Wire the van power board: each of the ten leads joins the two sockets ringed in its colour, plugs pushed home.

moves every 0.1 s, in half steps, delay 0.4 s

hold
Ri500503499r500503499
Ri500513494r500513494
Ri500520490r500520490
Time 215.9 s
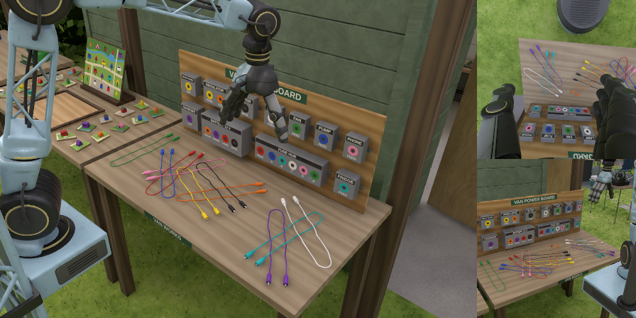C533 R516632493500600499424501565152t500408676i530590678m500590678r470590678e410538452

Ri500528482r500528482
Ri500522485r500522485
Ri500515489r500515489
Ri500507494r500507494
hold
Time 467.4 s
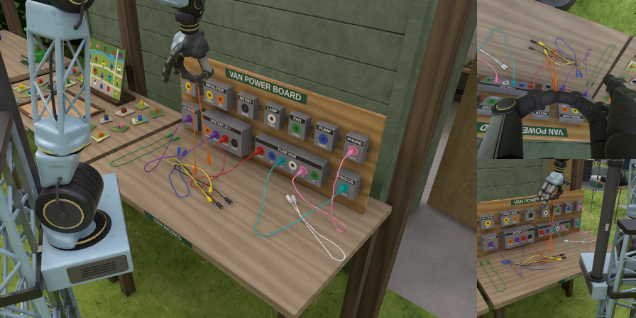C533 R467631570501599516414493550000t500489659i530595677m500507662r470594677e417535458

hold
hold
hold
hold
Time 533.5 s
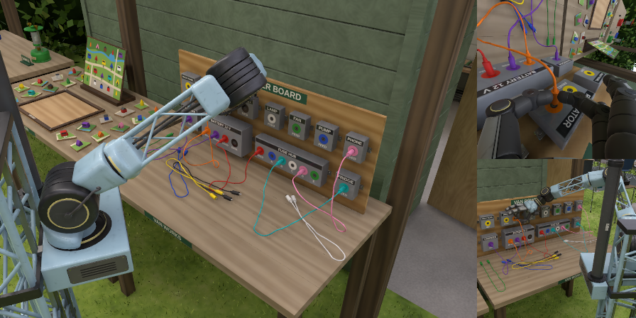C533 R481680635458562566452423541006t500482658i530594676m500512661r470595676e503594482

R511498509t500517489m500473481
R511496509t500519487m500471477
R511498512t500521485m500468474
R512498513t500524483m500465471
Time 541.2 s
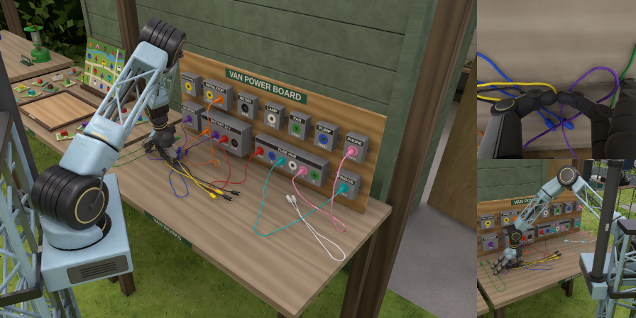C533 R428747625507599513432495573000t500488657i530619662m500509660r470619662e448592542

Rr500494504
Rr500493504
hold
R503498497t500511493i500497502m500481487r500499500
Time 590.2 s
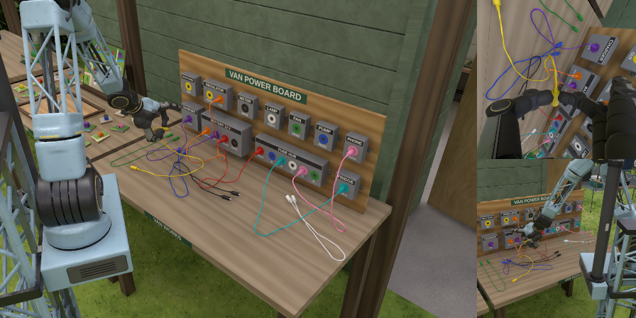C533 R432694601539576552523437574006t500483657i530608671m500512660r470594677e392546500

R504494507503490500500t500520487m500468476
R505496506503490500500t500518488m500471479r500499500
R505496506503490500500t500518489i500499500m500472480
R505496506504490502500t500514491i500497502m500476484r500495502
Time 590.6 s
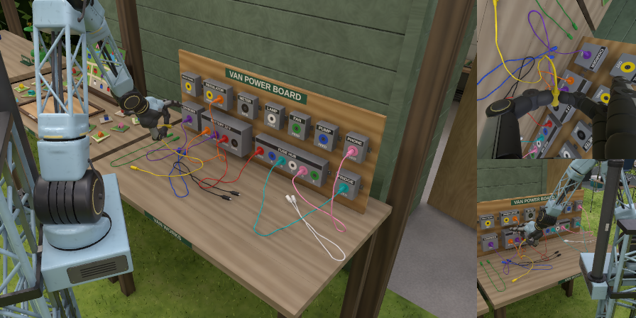C533 R434692604532574560512434574006t500483657i530608671m500512660r470594677e400545499

R505496506504492502500t500512493i500498501m500481488r500497501
R504496504503492500500i500497502r500499501
R503496506503490500500t500511494i500500499m500481489r500501500
R505496506503490500500m500482489r500503499
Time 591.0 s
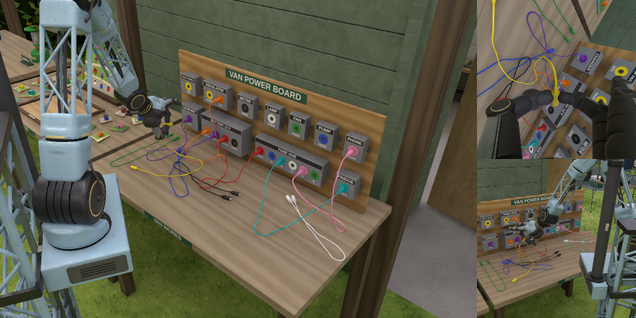C533 R435691605528572563507433574006t500482657i530606671m500512660r470593677e405545498

R507498505503490500500t500512493i500505496m500481488
R503498506503490500500t500514491i500506496m500477485r500502499
R503498506501490501500t500512493i500506496m500481488r500501500
R505498506501490501500t500511494m500481489e543504493
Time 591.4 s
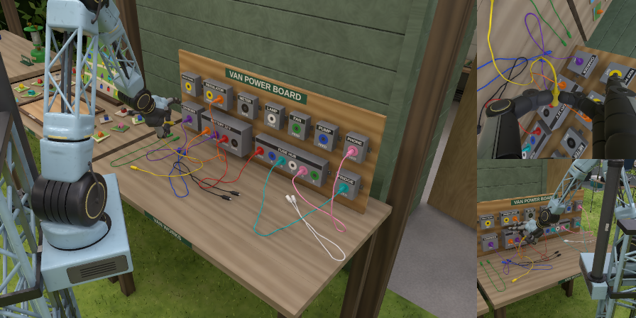C533 R435691606524571567502431572006t500482658i530602674m500512660r470592678e411544497

R505496506503490500500t500513493i500506496m500479487e553504490
R507496505503492500500t500512493m500481488e559506490
R504498504503492500500m500480488e559508490
R504498507504490502500t500511494m500482490e560510489
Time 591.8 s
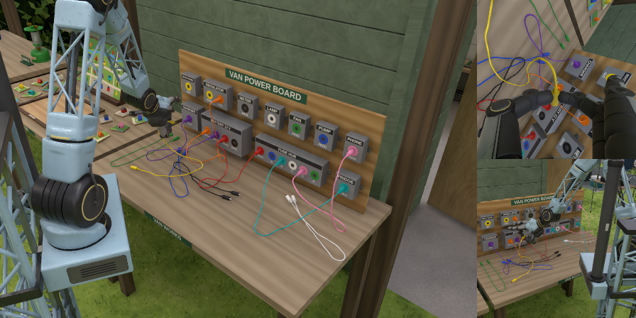C533 R436690608519570569497430572006t500482658i530601674m500512660r470594677e416545497

R504496507503490503500t500513492m500479487r500500499e561510487
R504496504501492501500t500515491m500476484r500501499e561512487
R504498504503492500500t500513493i500505497m500479487r500499500e561514487
R505498506504490502500t500511494m500482490e560516486
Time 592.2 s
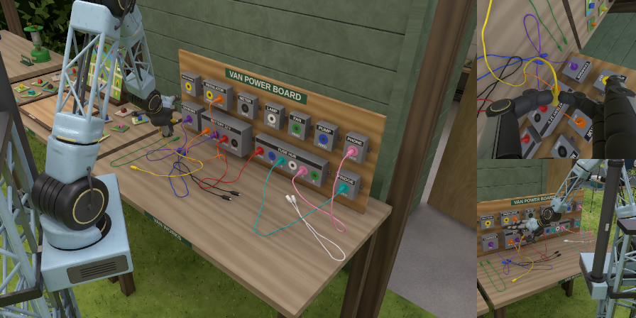C533 R437690609515569571493429570006t500482658i530602674m500512660r470594677e427546495

R505496506504490502500t500513492m500479487r500500501e557516486
R504498504501492501500t500515491i500504497m500476484r500501500e557518486
R503498506501492501500t500513493i500502499m500479487r500499500e556518487
R503496506504492502500t500511494m500482489r500499500e554520486
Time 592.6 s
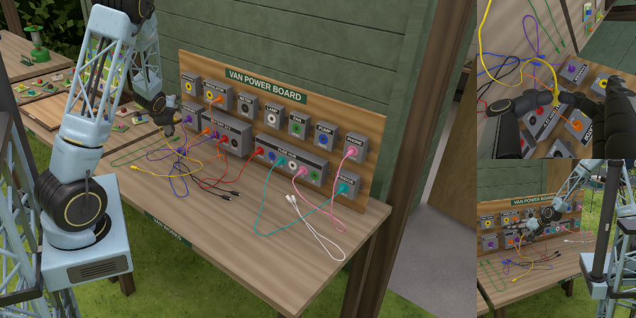C533 R438689610510567573489428568006t500482658i530603674m500512660r470593677e439548492

R504496504504490502500t500513492i500503498m500479487e552520485
R504500504501490501500t500512493m500481488e552522485
R505498506501492501500r500501499e552522485
R505498506503492500500i500503498e550524487
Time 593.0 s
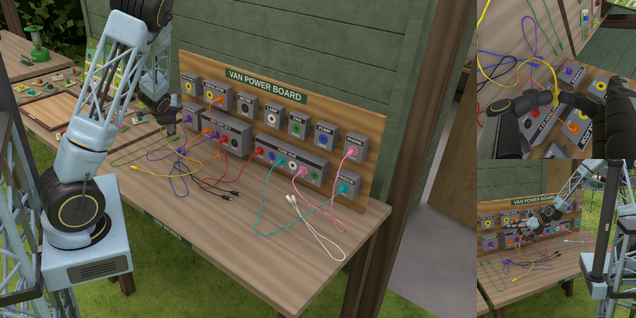C533 R439688612505566575485427566006t500482658i530604673m500512660r470593677e450551490

R505496506504492502500e547522487
R504498504504492502500r500501500e546524485
R504496507504488502500t500511493m500482489e553530484
R509496513504482502500t500511494e582550474
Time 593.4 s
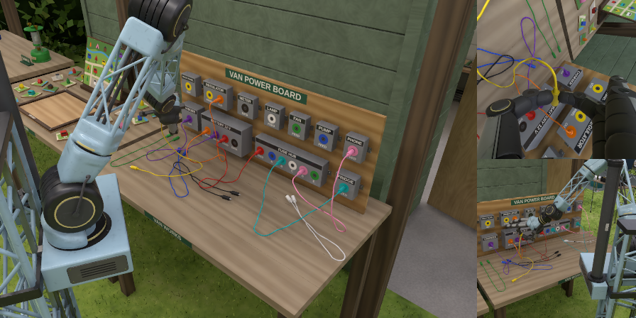C533 R440688613500565576482425564006t500482658i530604673m500512660r470593677e460556487

R516494518506476503500t500512493m500481488e605570467
R519492521508472506500t500514491m500477485e608582464
R517490522508470506500t500516490m500474482e596582466
R519490526508468506500t500519487m500470477e583582476
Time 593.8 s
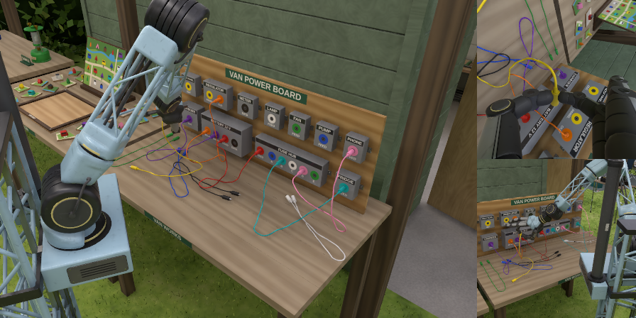C533 R440687614494563577477424560006t500482658i530604673m500512660r470594676e469560484

R532488544510462508500t500521486m500467475e580590490
R550486560509456510500t500522485m500466473e572596510
R559488568508464509500e544574530
R556494565505478506500e512538546
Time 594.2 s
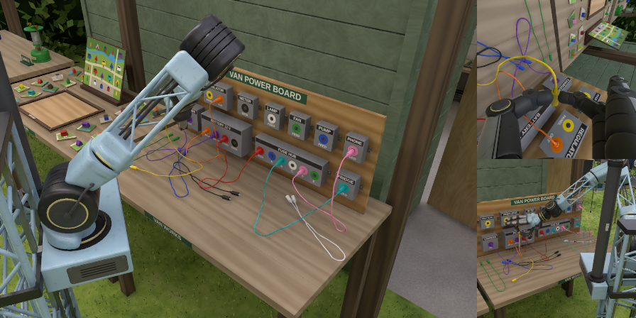C533 R444685619477559577468421551006t500482658i530604673m500512660r470594677e489575477

R547496557e491512549
R543498550t500521486m500468476r500499500e484500545
R534498537t500518489i500501500m500472481r500495502e484498533
R523498528t500514491i500499500m500477485r500493503e488498525
